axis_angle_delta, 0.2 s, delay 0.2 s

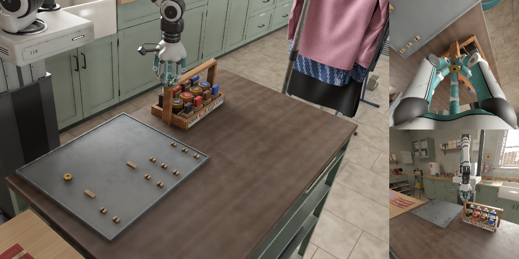R 510 229 1063, 0 0 -100, -4 100 0, 20, tips 0 -17 146, 17 -6 146, 11 15 147, -10 15 147, -16 -5 147. Base. Camera 1215 -725 1683, -43 70 -57, 82 57 9

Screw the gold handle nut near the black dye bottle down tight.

position: 0.1 0.1 0.0; rotation: 0.00 0.00 -1.00 48.1; gripper: 0.5; thumb: 0.0 1.0 -0.5; index: -1.4 0.4 -0.8; middle: -1.0 -1.3 -0.8; ring: 0.9 -1.4 -0.9; little: 1.5 0.6 -0.9
